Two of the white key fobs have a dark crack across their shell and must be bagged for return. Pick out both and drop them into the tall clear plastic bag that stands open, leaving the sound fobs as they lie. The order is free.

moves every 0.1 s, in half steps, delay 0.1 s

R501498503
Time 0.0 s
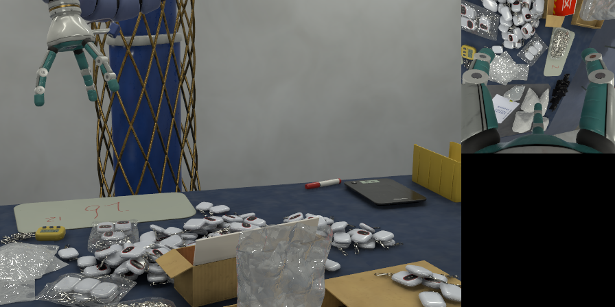C514 R428541537520596480498480402142t500418647i571541647m429541647e404489615

R501502503
R501516503e503520497
R499534502e503538499
R499550502e501554496
R499556502e503560497
R501556503e503558497
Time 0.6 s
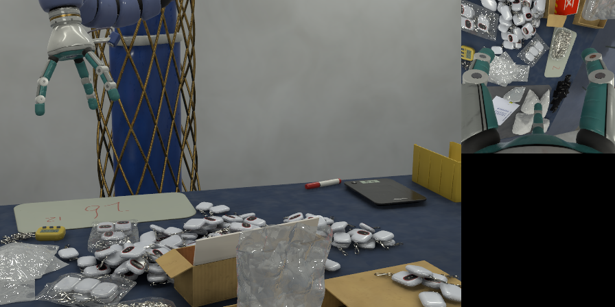C514 R428548537520596480498480402142t500418647i571541647m429541647e404498615

R501546503e501552496
R501528503
hold
hold
hold
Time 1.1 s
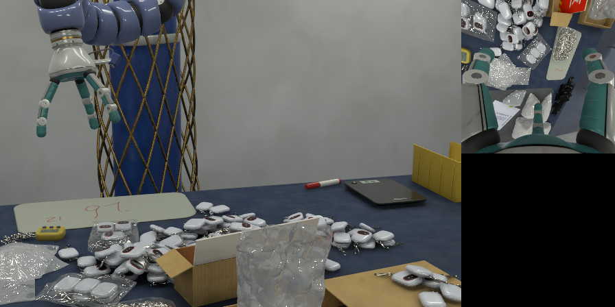C514 R428556537520596480498480402142t500418647i571541647m429541647e404504615

hold
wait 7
R502500505t500501500i499500500m501500500
R517512517494496504500t500512500i490494500m510494500
R538528531489490507500
R556542546481486510500t500510499i491495499m509495499
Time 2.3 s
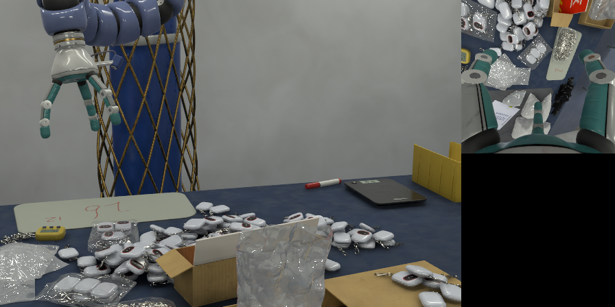C514 R430558539518596478501477403128t500428647i562536647m438536647e404506618

R567554557479484511500t500506499i491495499m509495499
R575558564478480513500t500505500i490495500m510495500e515566576
R578564567478480513500t500505500i490494500m510494500e525582575
R578564567477480511500t500506500i489494500m511494500e529582577
R580564566477480511500t500508500i490494500m510494500e538584582
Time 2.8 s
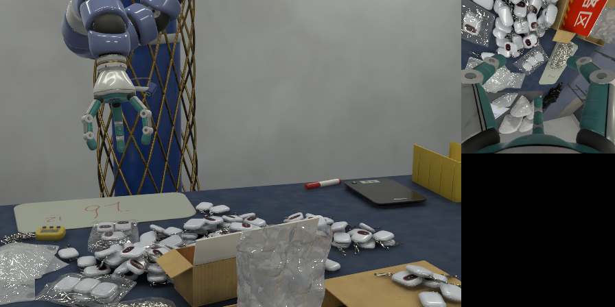C514 R447572552512592464517462409099t500438646i548528647m452528647e408521635

R579562568477478511500t500509500i490494499m510494499e536572581
R580564572479478511500t500509500i490494495m510494495e532560580
R580566577481476512500t500509500i490494491m510494491
R580566578483474511500t500508500i494497494m506497494e529548572
R581564581488474510500t500512495i496498494m504498494
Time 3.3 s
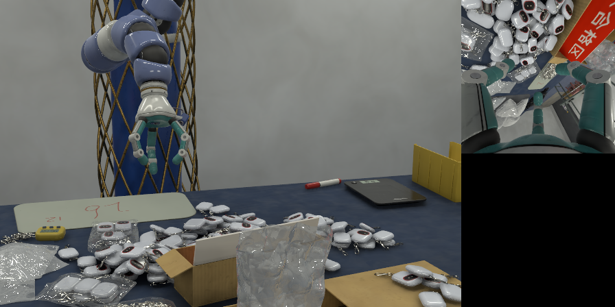C514 R465586567510587451536451421066t500452647i532519639m468519639e416534652

R580562585493474508500t500512491i497498495m503498495
R575558585497472508500
R574558589500472506500t500505494
R571554590504470506500
R570554594509470505500t500502499i499499500m501499500
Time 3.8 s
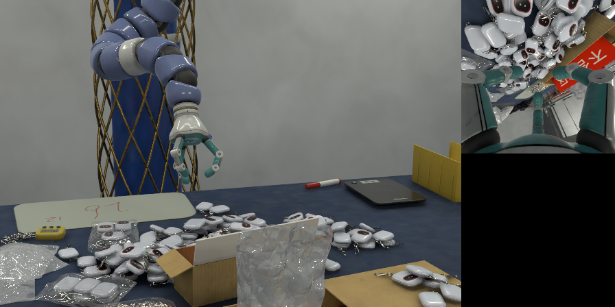C514 R482599586515586451555452432052t500466636i529517634m471517634e421540663

R567552595513470505500t500502502i495497498m505497498e514510514
R567550595516470504500t500500501i500500501m500500501e515510506
R567548597518470504500t500500499i501501501m499501501e519510501
R566548599520470503500t500500497
R564546598520470503500m499501500
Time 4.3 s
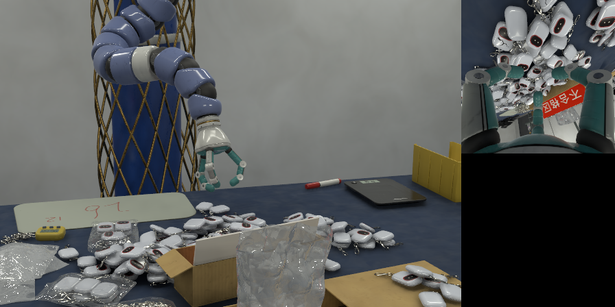C514 R498611608522591465572461442050t500467636i528516635m472516635e425543666

R560546592520472503500e524510486
R553540581518476504500e525504479
R540528559514482503500
R526516539508488501500
R515508523506492500500
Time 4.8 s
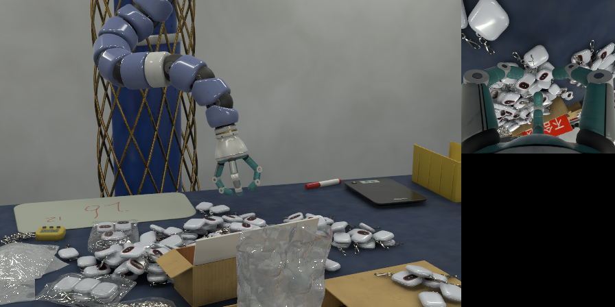C514 R508620624524595480581469451050t500467634i528516635m471517635e430545663

R510504514
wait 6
R501498503
hold
hold
R499498502
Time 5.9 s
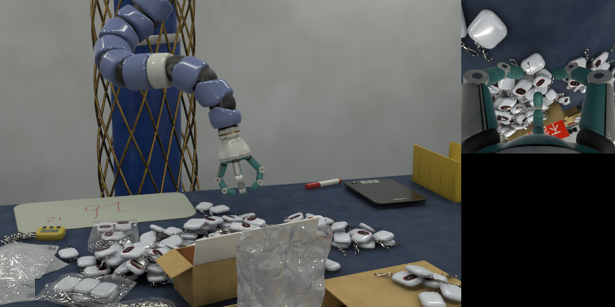C514 R510620626525595482582470452050t500467634i528516635m471517635e431546663

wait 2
R508516501497500501500
R517534500497502503500
R523548500
R522548498497502503500
R516542497
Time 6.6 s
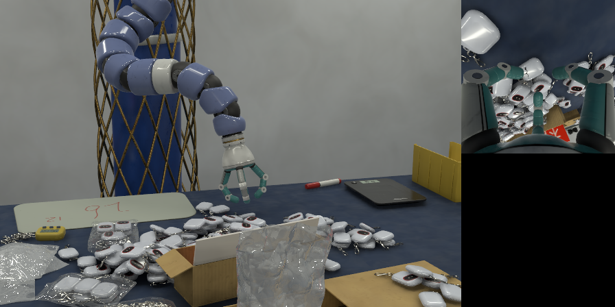C514 R513628625523595480582470452050t500467634i528516635m471517634e435550662

R511534498
R507526498
R504522500
R503516499
R502512501
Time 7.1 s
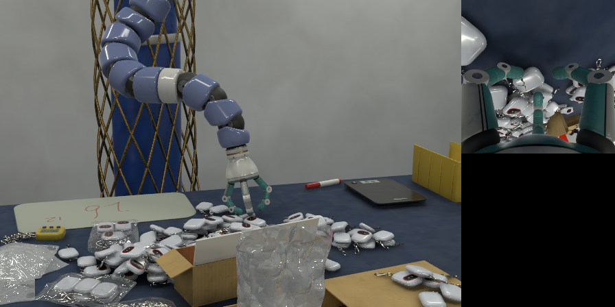C514 R515634624523595480582470452050t500467634i528516635m471517634e438554662

R502506501
hold
hold
hold
R499502502t500505498i492495498m508495498
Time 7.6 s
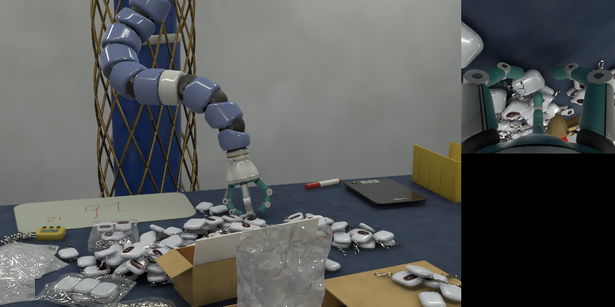C514 R515635624523595480582470452050t500467634i528516635m471517634e438555662

R497504501
R497506503
Rt500499500i498499498m502498498
Rt500501499i497499497m503496497
Rt500504499i495497497m506494496
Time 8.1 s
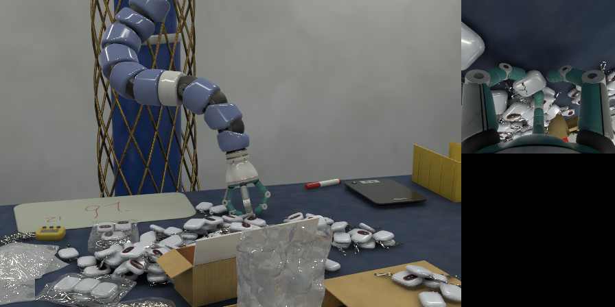C514 R514636624523595480582470452039t500469633i520512631m477515632e438555662

Ri495497497
Rt500506497m506493497
R500500500
Rm504493498
Rm504492498
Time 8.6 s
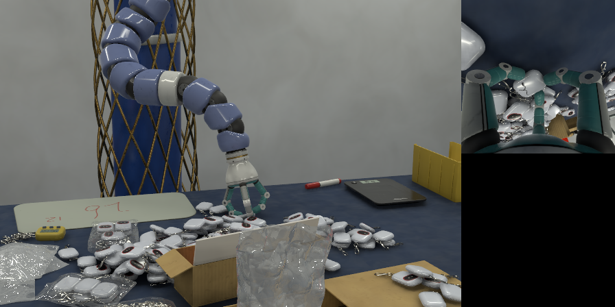C514 R514636624522595480582470452034t500469633i516509629m479515632e438555662

hold
hold
R504492506
R508482512
R510472514m503491497
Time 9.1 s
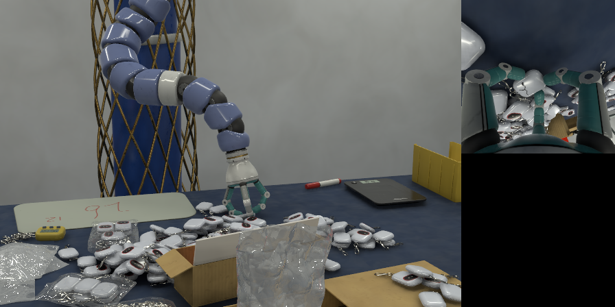C514 R515635625523595479582470452034t500469633i515509629m479515632e438555663

R508464512
R507450509
R508436507
R506432507
R504442506e498474493
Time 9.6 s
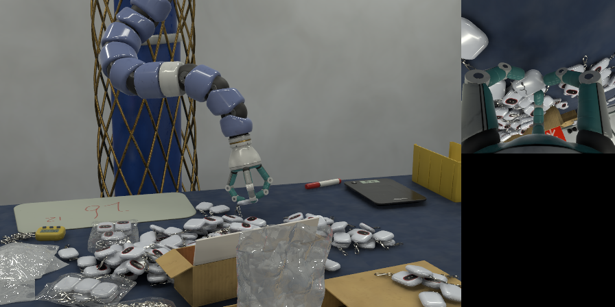C514 R516623627523595479582470452034t500468633i515509629m478514632e438550663

R502464505
hold
R499496502
hold
hold
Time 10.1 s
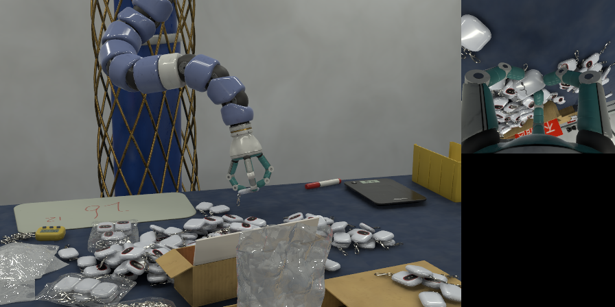C514 R517619627523595479582470452034t500468633i515509629m478514632e438548662

hold
R501484481500508496500
R501470456497518490500
R501454428494528487500
R501444411491532484500
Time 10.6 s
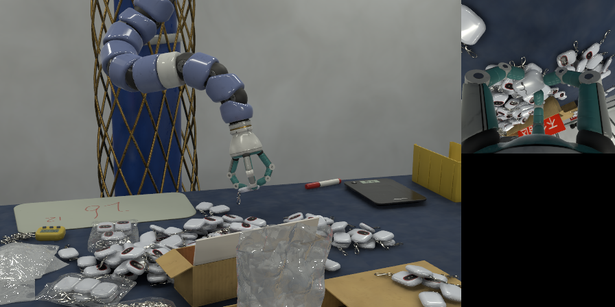C514 R517614620525594476576466445034t500468633i515509629m478514632e438548662

R502438401490536481500
R504434397491538479500
R504434397491538479500e512496474
R503434399490538481500
R503434399490538481500
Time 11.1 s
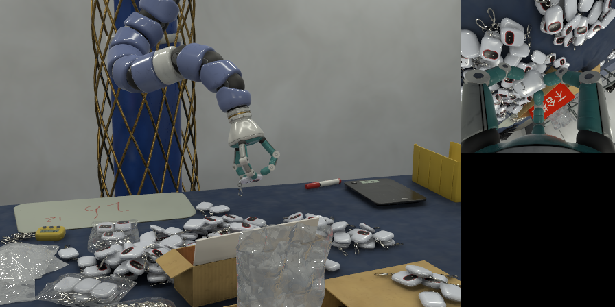C514 R518600597530588463552452429034t500468633i515509629m478514632e440547657

R503434399490538481500
R504434397490538481500
R503436399490538481500
R503436394491538479500
R503436393491536478500
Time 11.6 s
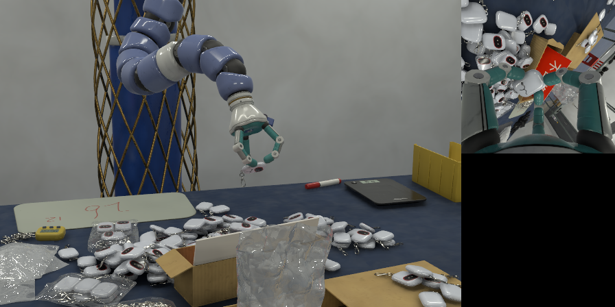C514 R518586572529581449522442421034t500468633i515509629m478514632e448547649

R502442390491536478500e535490451
R498448389493536478500
R498452384496536477500
R496458383496534475500
R494462383498532476500
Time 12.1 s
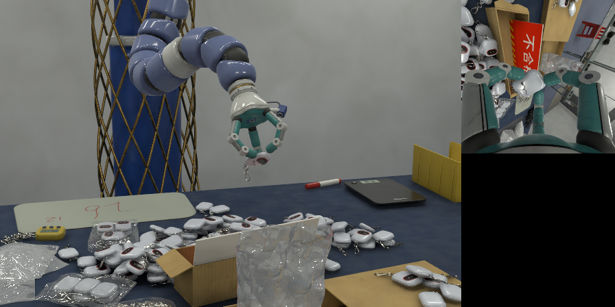C514 R517574546527574439489439421034t500468633i515509629m478514632e457544636

R492466382498532476500
R492466382498532476500
R493468380499532474500
R492468382499532474500
R491468379499532474500
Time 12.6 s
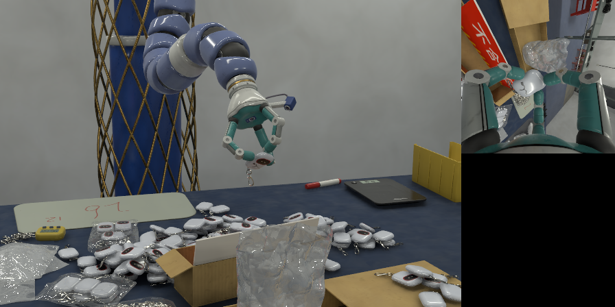C514 R515568517525570433458445427034t500468633i515509629m478514632e466540620

R493470380500530477500
R497470382500528477500
R502478386499526480500
R510482393497522484500
R517488402498516489500
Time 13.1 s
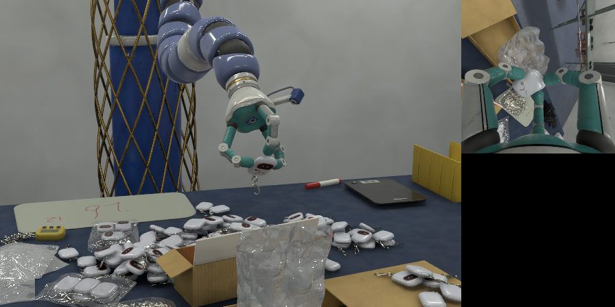C514 R515563490522566428436455438034t500468633i515509629m478514632e477530602

R520494411499512491500
R520498418498510493500
R518506428500508494500
R520506435500506496500e540444438
R516520451499506497500
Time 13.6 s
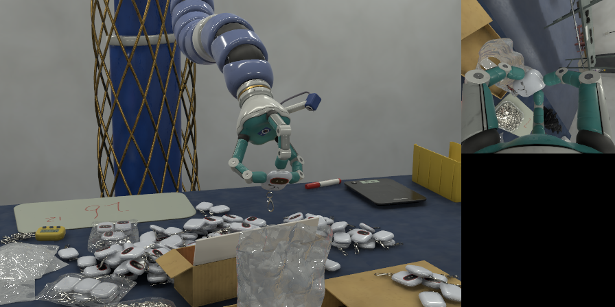C514 R519564470521565427428459443034t500468633i515509629m478514632e487517587

R512534468
R509544486
R501552498500500500500
R499548504
R499532502
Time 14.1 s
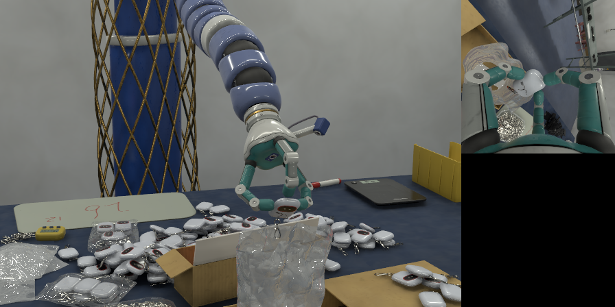C514 R521574466520564426427459445034t500468633i515509629m478514632e491513581

R500520504
hold
hold
hold
hold
hold
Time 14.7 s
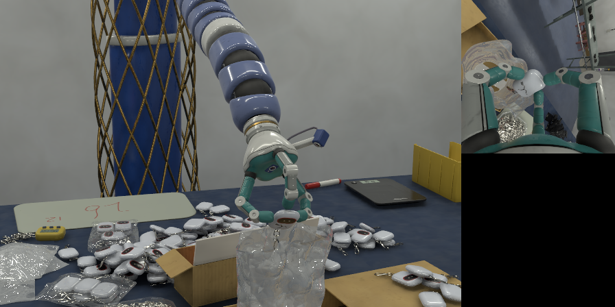C514 R521577466520564426427459444034t500468633i515509629m478514632e491512580

hold
R498496506
hold
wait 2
Rt500505498m502495499
Rt500501499m501498500
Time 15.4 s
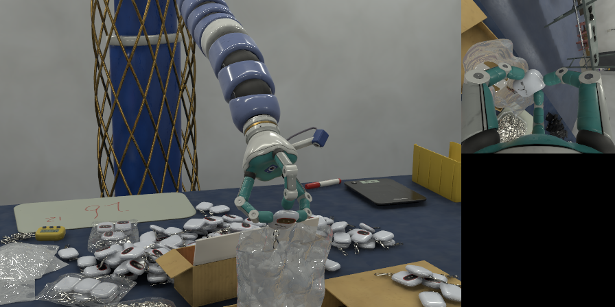C514 R521577466520565426427459444034t500468633i515509629m478514632e491513581

Rt500499502i501501500m499501500
Rt500497504i503502500m497502499
Rt500492508i506504501m494503501
Rt500486511i516509515m485508514
Rt500492508i515508515
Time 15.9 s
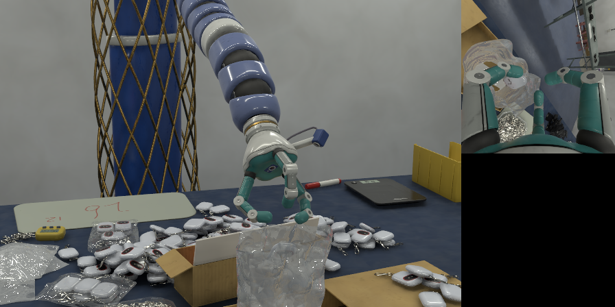C514 R521577466520564426427459444046t500461640i520512630m474516634e491513581

Rt500498504i515508513
Rt500501501
Rt500498502
Rt500500499
Rt500501499i501501500
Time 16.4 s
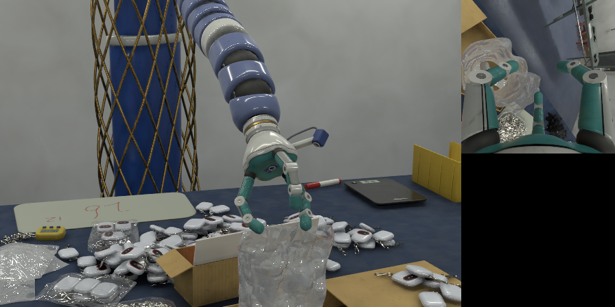C514 R521577466520564426427459444073t500455648i537521646m462523646e491513581

hold
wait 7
Re495496492
hold
hold
R496484511
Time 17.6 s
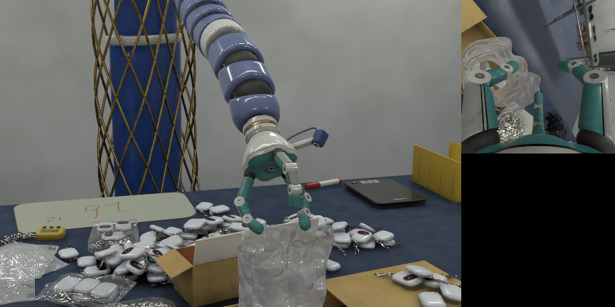C514 R521577466520565426427459444072t500456647i538522646m462523646e491513581

R495474519
R492470527
R491468529
R489472543
R486470555500500500500
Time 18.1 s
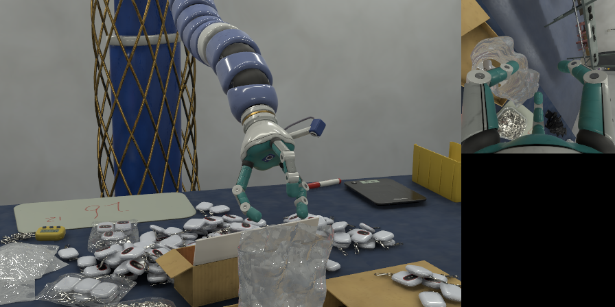C514 R520572470520564426427459444072t500456647i538522646m462523646e488521588

R481478568502500501500
R479492580504498501500
R479512592503496503500e461556566
R477524602505496504500
R477534613507496505500
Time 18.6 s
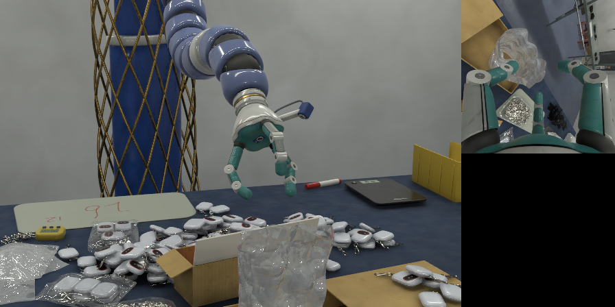C514 R516570487521566428429460443072t500456647i538522646m462523646e480533603

R474532616507496505500
R475534619507496505500
R475536621507496505500
R474536623507496505500
R474538623508494503500
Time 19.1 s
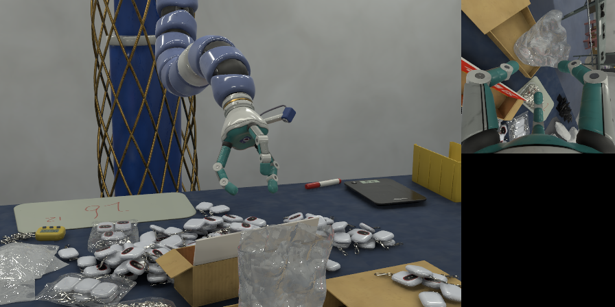C514 R510577513520570432432460439072t500456647i538522646m462522646e471546624

R474538623508494503500
R472542622508492503500
R475540621508492501500
R474542618509490499500
R475544621510490497500e447530591
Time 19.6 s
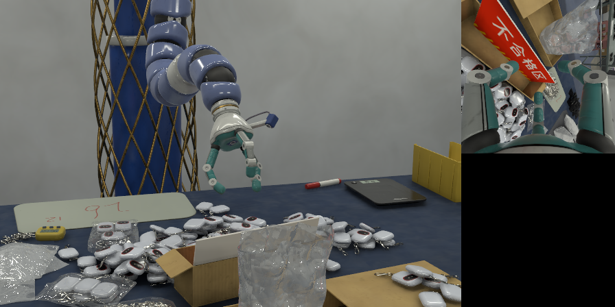C514 R505586540522574436436462434072t500456647i538522646m462522646e461555645

R473548620510488497500
R473550620510488497500
R474550618510486495500
R474554618511486493500
R474552616510484491500
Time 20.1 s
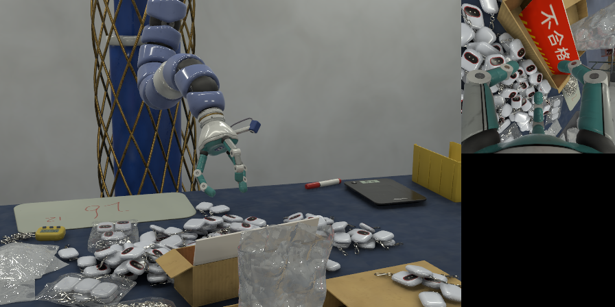C514 R499597567530577444441468426072t500456647i538522646m462522646e450561667

R474556618512484492500
R474556616512482492500e440512589
R474556616512482490500e448512589
R474554610510482489500e480516595
R476550604510484491500e509520597
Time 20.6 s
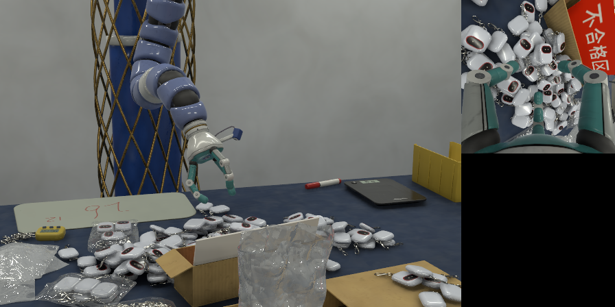C514 R494609593541579454449478417072t500456647i538522646m462522646e440564688

R483540587507488492500e518516579
R488528562507490494500e507508551
R492518538e497502526
R496510522
R500504513
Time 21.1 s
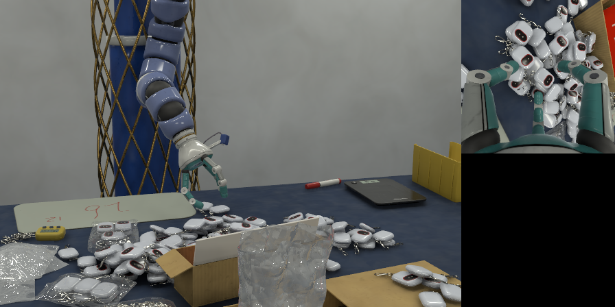C514 R491616608549578462455485412072t500456647i538522646m462522646e441566700

hold
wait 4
R502500501
hold
R502500501
hold
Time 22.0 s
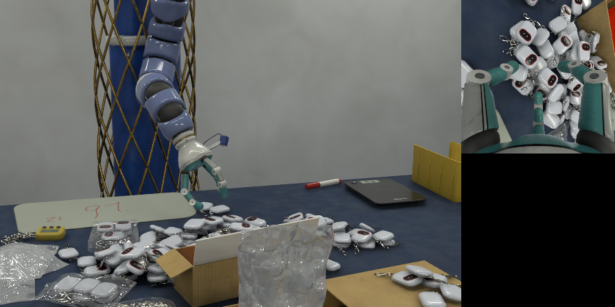C514 R491617609549579462455485412072t500456647i538522646m462522646e441566701

hold
R496518494501486498500
R490534488501476496500
R487542483501474496500
R495536485501482498500
R503530491
R508526496499496502500
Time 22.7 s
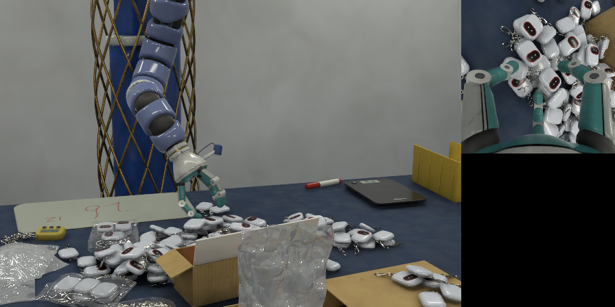C514 R490624606556578470468487406072t500456647i538522646m462523646e435568692

R510520497
R509514499
R503510503
R498504510
R496502516
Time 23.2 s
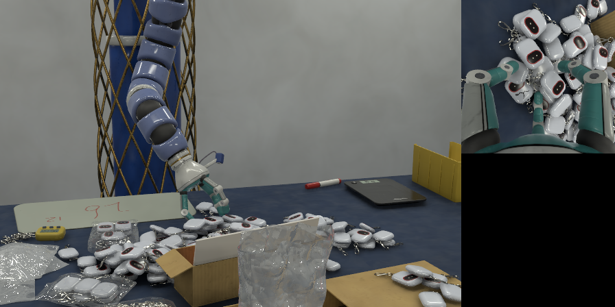C514 R491628605555578470469486406072t500456647i538522646m462522646e436569691

R494502521
R494502523m500499500
R493502525e507504526
R494502523e510504525
R495502524
